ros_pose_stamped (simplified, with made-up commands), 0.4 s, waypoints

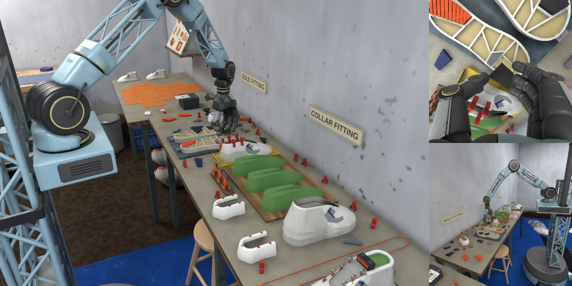R 730 273 101, -1 -1 -100, 90 43 -1, 49, tips 0 -36 175, 30 32 178, 0 37 179, -30 32 177. Base. Camera 66 -983 717, 39 81 -44, 89 -45 -3
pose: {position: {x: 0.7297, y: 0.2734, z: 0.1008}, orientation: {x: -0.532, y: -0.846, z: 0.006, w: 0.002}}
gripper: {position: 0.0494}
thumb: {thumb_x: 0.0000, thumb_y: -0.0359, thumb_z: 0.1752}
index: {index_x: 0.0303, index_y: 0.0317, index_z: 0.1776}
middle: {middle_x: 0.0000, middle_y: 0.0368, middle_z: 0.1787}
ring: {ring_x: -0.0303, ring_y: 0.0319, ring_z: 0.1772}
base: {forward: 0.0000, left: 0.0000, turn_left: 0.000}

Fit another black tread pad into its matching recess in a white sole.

pose: {position: {x: 0.7318, y: 0.2775, z: 0.0683}, orientation: {x: -0.521, y: -0.853, z: 0.000, w: 0.002}}
gripper: {position: 0.0344}
thumb: {thumb_x: 0.0000, thumb_y: -0.0312, thumb_z: 0.1743}
index: {index_x: 0.0303, index_y: 0.0321, index_z: 0.1775}
middle: {middle_x: 0.0000, middle_y: 0.0300, middle_z: 0.1776}
ring: {ring_x: -0.0303, ring_y: 0.0326, ring_z: 0.1769}
